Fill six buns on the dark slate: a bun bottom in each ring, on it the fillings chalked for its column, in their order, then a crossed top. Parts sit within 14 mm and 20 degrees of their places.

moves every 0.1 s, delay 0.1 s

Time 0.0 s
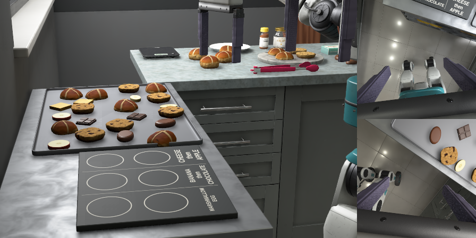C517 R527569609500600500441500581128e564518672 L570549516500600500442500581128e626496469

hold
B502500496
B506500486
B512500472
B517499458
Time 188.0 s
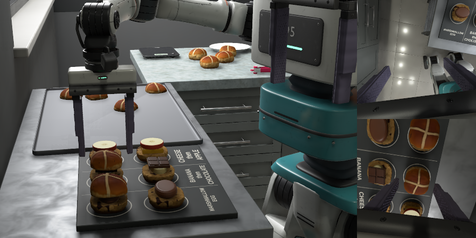C517 R463595502500600500401500483084e476526576 L549549445500600500451500587128e613512419

R498491550500505500500
R498499556500506500500
R498503557501506499500
R498504556501506499500
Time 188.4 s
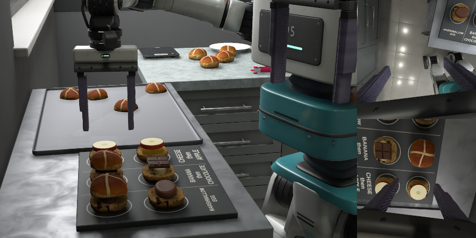C517 R462589522499600499400499491084e474523597 L549549445500600500451500587128e613512419

R498505556501506499500e508505551
R498506556501506500500e512505551
R499506555501505500500e515508549
R498505555501505499500e518511547
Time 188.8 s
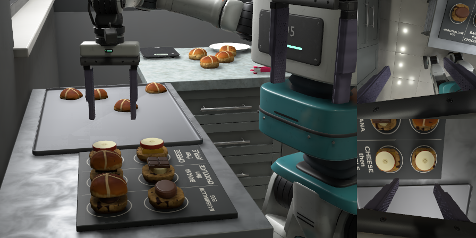C517 R461591546499600499400499500084e478525620 L549549445500600500451500587128e613512419

R498505556500506499500e523511547
R498505556500506500500e526513545
R498505556501506500500
R498506555501506500500
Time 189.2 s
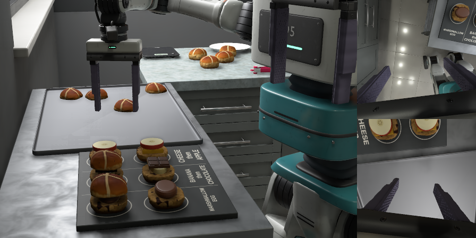C517 R461593570500600499400500508084e488531641 L549549445500600500451500587128e613512419

R498506555501506499500
R498505556501505500500
R498505556501505500500
R499505555501506500500
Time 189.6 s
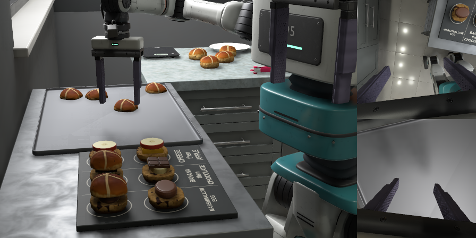C517 R460596598500600499402500517084e506540659 L549549445500600500451500587128e613512419

R498505555501506500500
R498506555501506500500
R498507555501506500500e528516512
R498509549501505500500
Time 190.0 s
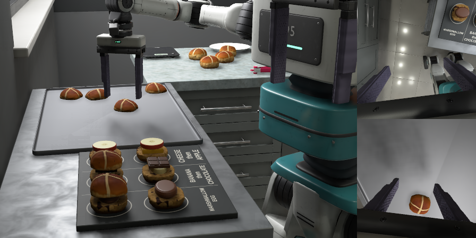C517 R459598619500600499403500525084e517545666 L549549445500600500451500587128e613512419

R498510541500504500500
R499509528501503500500
R500508514
R499505505
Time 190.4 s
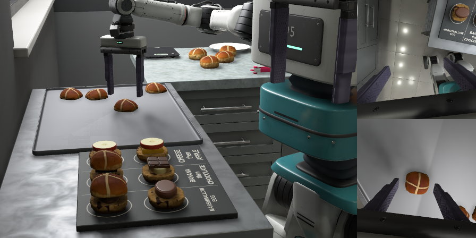C517 R459603637500600499405500531084e526550669 L549549445500600500451500587128e613512419

hold
hold
hold
R501506500
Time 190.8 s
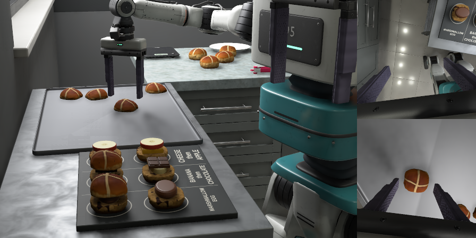C517 R459603638500600500405500532084e526550669 L549549445500600500451500587128e613512419

R501513500
R501518501
R500520500
R500515500
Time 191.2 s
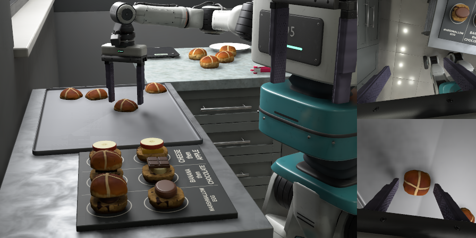C517 R459609638500600500405500531084e527550669 L549549445500600500451500587128e613512419

R500509500
hold
hold
R500500500
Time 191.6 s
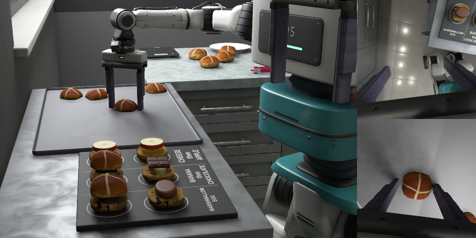C517 R459613638500600500405500531084e527549669 L549549445500600500451500587128e613512419

hold
R500500500500500500475
hold
hold
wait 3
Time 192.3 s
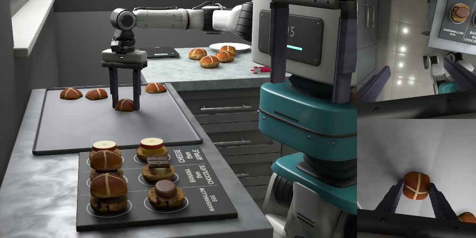C517 R459613638500600500405500531059e527549669 L549549445500600500451500587128e613512419

R500499500
R500492499
R500484496e498504499
R499476485500498500500
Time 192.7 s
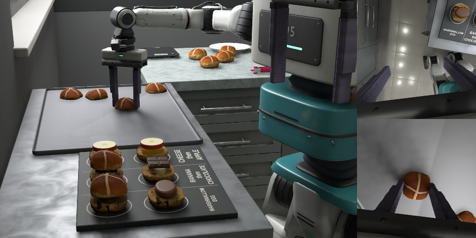C517 R459609637500600500405500531059e527550669 L549549445500600500451500587128e613512419

R499474474500496500500
R500480472500496500500
R501489478
R501496488500499499500
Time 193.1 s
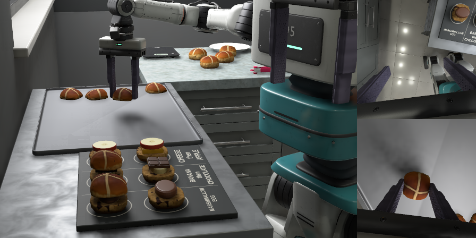C517 R459601628499600500404499527059e522548668 L549549445500600500451500587128e613512419

hold
hold
hold
R499498487499498500500
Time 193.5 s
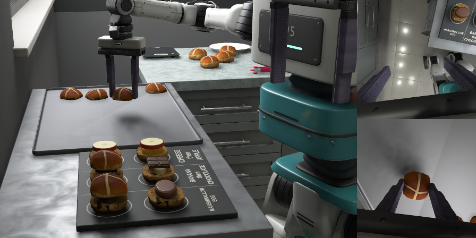C517 R459601626500600500404500526059e520547667 L549549445500600500451500587128e613512419

R499495473500496500500
R499494458500495500500
R500494448500494500500
R500495444500493500500
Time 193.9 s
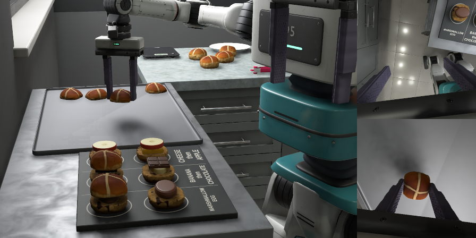C517 R459599609500600500402500519059e510543662 L549549445500600500451500587128e613512419

R500496444500492500500
R500496444499492500500
R500496444499493500500e468482470
R500496444499493500500e469481466
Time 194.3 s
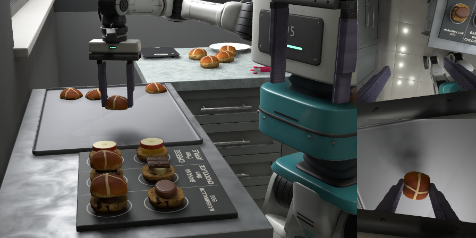C517 R459597588500600501400500509059e498537653 L549549445500600500451500587128e613512419

R499496444499493501500e470483461
R500497444499493500500e472486458
R499496444499493500500e475487455
R500497444499492500500e478489453
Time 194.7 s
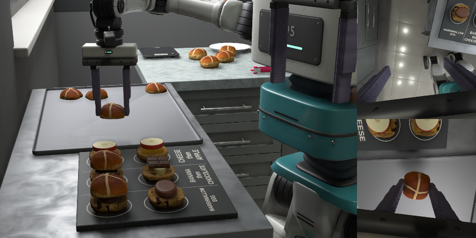C517 R458596563500600500400500499059e485530636 L549549445500600500451500587128e613512419

R500498444499492500500e481492451
R500500444499493500500e484495449
R499504446499493501500e488498451
R500510458499495501500e492502460
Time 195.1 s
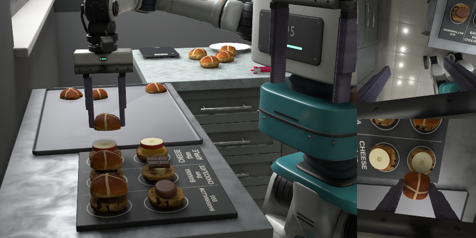C517 R458596536500600500401501486059e475526609 L549549445500600500451500587128e613512419

R500514473500497501500e496503474
R499513487499498500500
R499510496499499500500
hold
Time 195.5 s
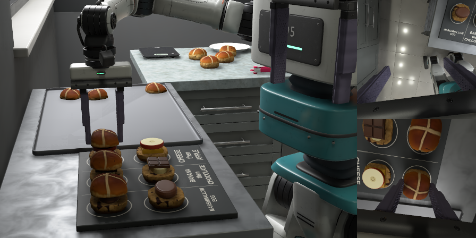C517 R458600528500600500401501483059e474527601 L549549445500600500451500587128e613512419

hold
hold
R500500500500500500525
hold
hold
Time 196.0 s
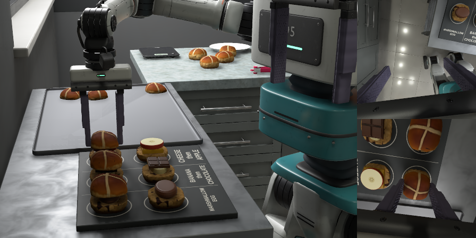C517 R458601528500600500401500483059e474528602 L549549445500600500451500587128e613512419

hold
hold
hold
R500499500
R500492500
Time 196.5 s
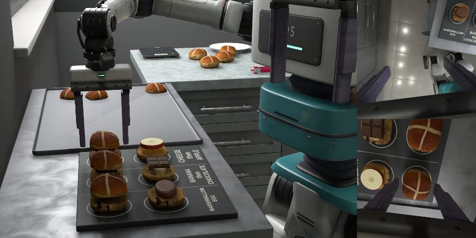C517 R458601528500600500401500483084e474528602 L549549445500600500451500587128e613512419

R499483502
R498474510500499500500
R496472521500498500500
R494479536500497500500
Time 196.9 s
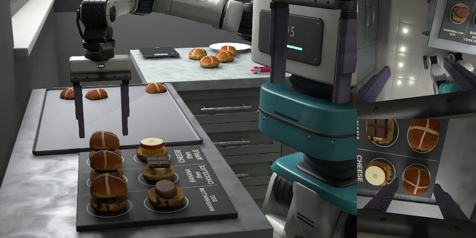C517 R457593531500600500402500482084e475524606 L549549445500600500451500587128e613512419

R491491548500497500500e509500542
R490499553500496500500e512504546
R490502554501496500500e514507544
R490504553501496500500e516510542
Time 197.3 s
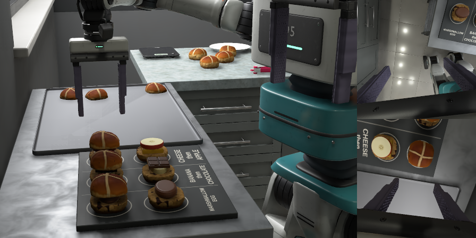C517 R454589549500600499403500478084e478525621 L549549445500600500451500587128e613512419

R490505553501496500500e518512540
R490505553501496500500e519511536
R490504553501496499500
R489504553500496500500
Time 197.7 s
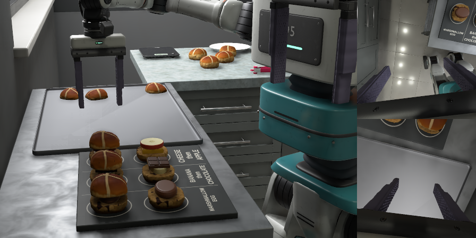C517 R450591572500600500404500472084e486530638 L549549445500600500451500587128e613512419

R489505553500496500500
R490505553501496500500
R490505553501496500500
R490505553501496500500
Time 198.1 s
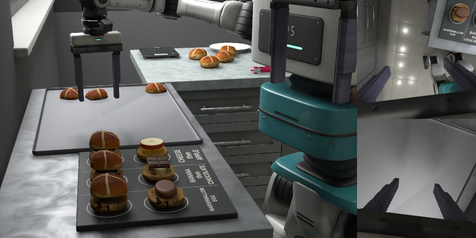C517 R446593595500600499406500466084e496536651 L549549445500600500451500587128e613512419

R490505553501496500500
R490505553501496500500
R490505553500496500500
R489504553500496501500
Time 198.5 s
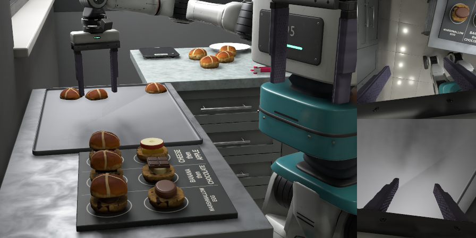C517 R441595621501600500409500459084e505540659 L549549445500600500451500587128e613512419

R489505553501496501500
R490505553501496500500
R490505552501496500500
R490506553501496501500
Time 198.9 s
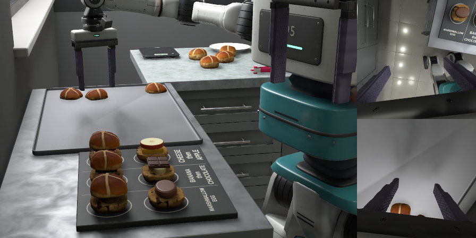C517 R437597642501600499411500454084e508541661 L549549445500600500451500587128e613512419

R490507552501496501500
R490508547501496501500
R491509539501497500500
R494509526501498500500
